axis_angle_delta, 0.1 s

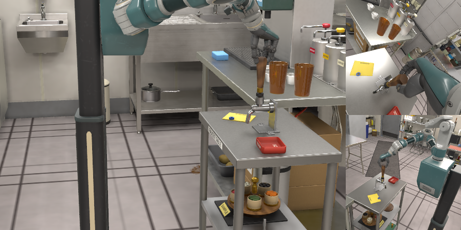R 506 -15 262, 0 -1 -100, 82 57 -1, 28, tips 17 25 124, 24 68 125, 7 68 125, -10 43 56, -22 42 51. Base. Camera 116 -1923 652, 4 95 -30, 100 -4 1

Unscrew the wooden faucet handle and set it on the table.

position: 0.1 -0.1 0.0; rotation: 0.02 0.03 -1.00 1.8; gripper: 1.4; thumb: -0.1 0.2 0.0; index: 0.0 0.0 0.0; middle: 0.0 0.0 0.0; ring: 0.0 -0.1 0.0; little: 0.1 -0.1 0.1
base: 0.0 0.0 0.0
